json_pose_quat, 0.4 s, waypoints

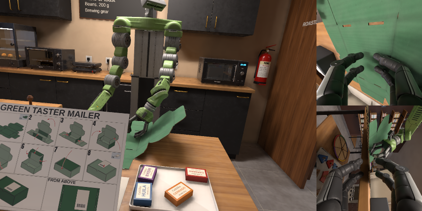R 551 -119 782, 60 80 0, 0 0 100, 29, tips 19 -22 147, 18 22 147, -18 23 147, -18 -23 146. L 690 28 808, 19 -48 -86, 12 88 -47, 21, tips 18 16 145, 18 -21 147, -18 -20 146, -18 21 147. Base. Camera 1629 187 1243, -96 -4 -28, -6 100 8
{"right": {"position": [0.551, -0.119, 0.782], "rotation": [0.224, 0.225, 0.669, 0.672], "gripper": 0.029, "thumb": [0.019, -0.022, 0.147], "index": [0.018, 0.022, 0.147], "middle": [-0.018, 0.023, 0.147], "ring": [-0.018, -0.023, 0.146]}, "left": {"position": [0.690, 0.028, 0.808], "rotation": [0.107, 0.036, 0.962, -0.247], "gripper": 0.021, "thumb": [0.018, 0.016, 0.145], "index": [0.018, -0.021, 0.147], "middle": [-0.018, -0.020, 0.146], "ring": [-0.018, 0.021, 0.147]}, "base": [0.000, 0.000, 0.000]}

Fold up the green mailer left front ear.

{"right": {"position": [0.552, -0.119, 0.781], "rotation": [0.223, 0.225, 0.669, 0.672], "gripper": 0.012, "thumb": [0.019, -0.014, 0.147], "index": [0.018, 0.013, 0.147], "middle": [-0.018, 0.014, 0.147], "ring": [-0.018, -0.016, 0.146]}, "left": {"position": [0.688, 0.026, 0.796], "rotation": [0.108, 0.037, 0.962, -0.249], "gripper": 0.045, "thumb": [0.018, 0.041, 0.150], "middle": [-0.018, -0.020, 0.147]}}
